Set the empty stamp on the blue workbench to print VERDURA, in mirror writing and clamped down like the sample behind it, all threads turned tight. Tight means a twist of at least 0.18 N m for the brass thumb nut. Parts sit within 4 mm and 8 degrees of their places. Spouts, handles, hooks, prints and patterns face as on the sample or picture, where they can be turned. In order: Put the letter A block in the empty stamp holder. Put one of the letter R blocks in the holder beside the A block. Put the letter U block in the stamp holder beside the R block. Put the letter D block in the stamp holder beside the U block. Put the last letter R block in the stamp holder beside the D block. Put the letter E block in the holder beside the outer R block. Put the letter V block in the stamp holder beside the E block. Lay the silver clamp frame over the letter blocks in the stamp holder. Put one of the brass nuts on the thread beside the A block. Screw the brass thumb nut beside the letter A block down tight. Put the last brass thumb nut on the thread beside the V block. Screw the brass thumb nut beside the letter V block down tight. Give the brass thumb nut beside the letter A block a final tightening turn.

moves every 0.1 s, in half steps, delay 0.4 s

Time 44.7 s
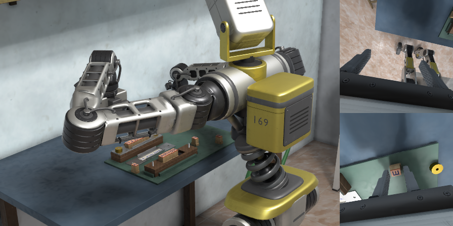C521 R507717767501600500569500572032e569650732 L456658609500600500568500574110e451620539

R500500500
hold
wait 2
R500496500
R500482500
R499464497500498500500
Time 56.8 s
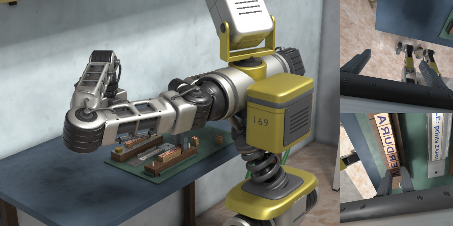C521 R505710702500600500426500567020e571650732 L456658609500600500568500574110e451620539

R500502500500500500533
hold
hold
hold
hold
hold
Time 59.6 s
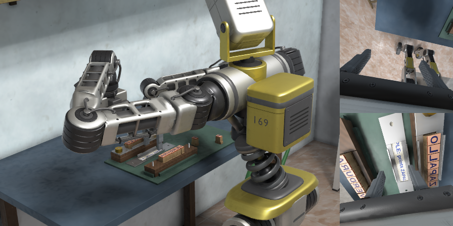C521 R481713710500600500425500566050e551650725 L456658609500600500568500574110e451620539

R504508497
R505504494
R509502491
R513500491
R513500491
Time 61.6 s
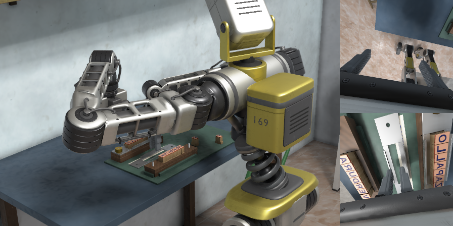C521 R482713709500600500425500566016e552650725 L456658609500600500568500574110e451620539

R500500500500500500540
R500500500500500500530
hold
R500504500
R499510502
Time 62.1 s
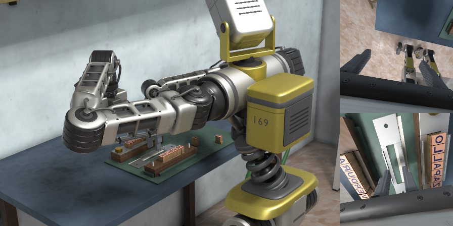C521 R482713709500600500425500566043e552650725 L456658609500600500568500574110e451620539

R499520502
R499528502
R502530501
R500524500
R500514500
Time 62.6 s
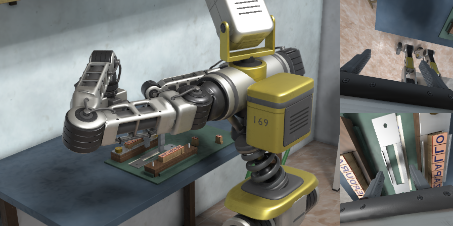C521 R482715709500600500425500566058e552651725 L456658609500600500568500574110e451620539

hold
hold
hold
R500500500500500500460
R500500500500500500460
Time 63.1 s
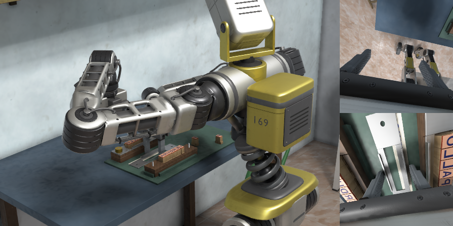C521 R482720709500600500425500566058e551653723 L456658609500600500568500574110e451620539

R500500500500500500460
R500500500500500500490
R500500500500500500490
R500500500500500500490
R500492500
R500478500
R501458498
R504436495
R518436480
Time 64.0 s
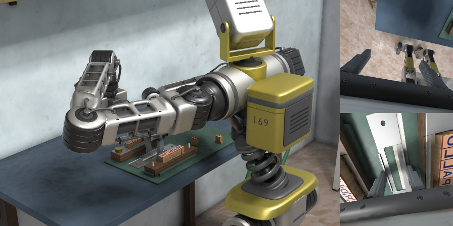C521 R482720710500600500425500566045e551653723 L456658609500600500568500574110e451620539

R539454459
R552476445
R556492442500502500500e529512509
R549504448e522518504
R533510462
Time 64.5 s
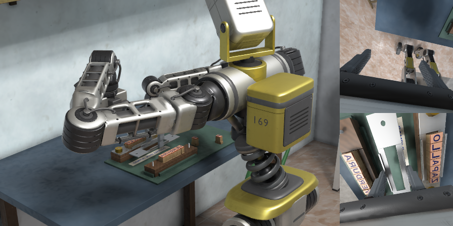C521 R483708708500600500425500566045e553648726 L456658609500600500568500574110e451620539

R517510482
R506506492
R501502498
hold
hold
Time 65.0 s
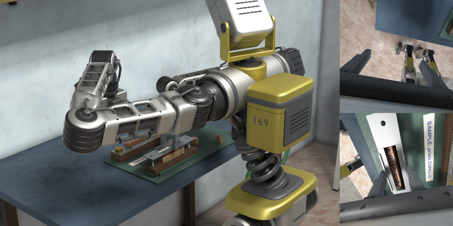C521 R496706694500600500426499567045e560651729 L456658609500600500568500574110e451621539

R500502500
R500506500
R500510500
R499512502
R499510502
R500510500
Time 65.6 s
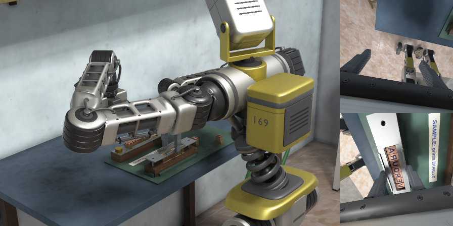C521 R497707693500600500426500567045e560651728 L456658609500600500568500574110e451621539

hold
hold
hold
R500502500
R500506500
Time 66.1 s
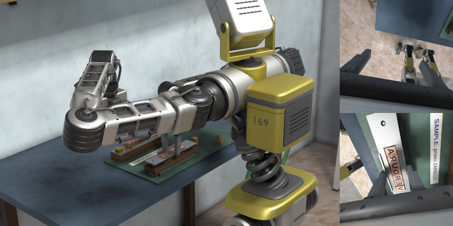C521 R497710693500600500426500567045e560652728 L456658609500600500568500574110e451621539

R500512500
R500516500
R500514500
R500508500
R500504500
hold
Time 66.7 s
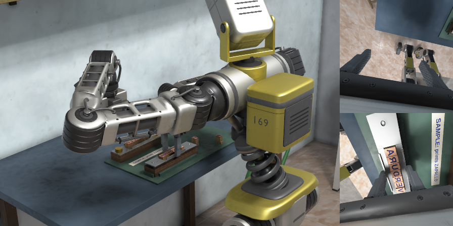C521 R497712693500600500426500567045e560653728 L456658609500600500568500574110e451621539

hold
R500502500500500500510
R500502500500500500509
hold
hold
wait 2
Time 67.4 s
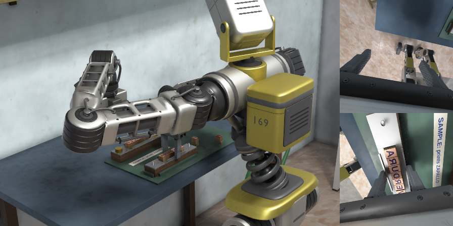C521 R497713693500600500426500567048e560654727 L456658609500600500568500574110e451620539

R502490501
R501474503
R517464517500496500500
R543462540500490500500
R563470563500482500500
R572484572500476500500
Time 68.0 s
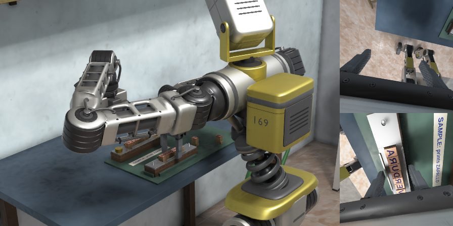C521 R497712693500600500426500567054e560654728 L456658609500600500568500574110e451621539

R578496574500474500500
R581500578498472499500
R581502578499470497500
R579502577501470498500
R579500577500470500500
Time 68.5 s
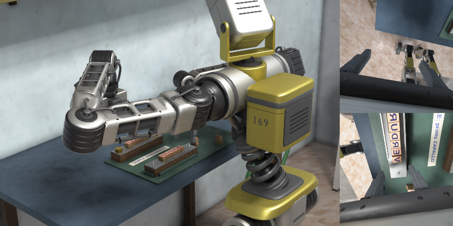C521 R512704707499600501416499555054e576647734 L456658609500600500568500574110e451621539

R579500577500470500500
R579500577500470500500
R579500577501472498500
R576506573501474498500
R573514570500476500500
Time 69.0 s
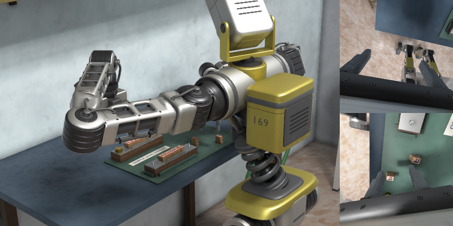C521 R534705729499600500405499530054e603640735 L456658609500600500568500574110e451621539

R560522557500482500500
R535528534500490500500
R515524516
hold
R500502500501500498500
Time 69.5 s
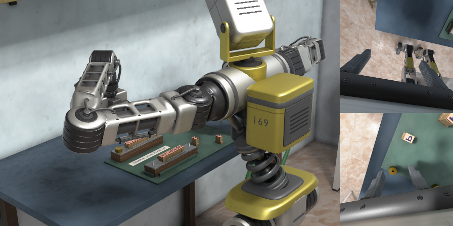C521 R555707749499600500400499506054e621634730 L456658609500600500568500574110e451621539

hold
hold
R498510499500500500482
R498522499
R499534502
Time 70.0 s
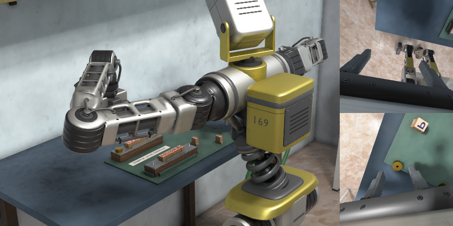C521 R558710752500600500400500503054e623634729 L456658609500600500568500574110e451621539

R498540504
R498536499
R500524500
R500512500
hold
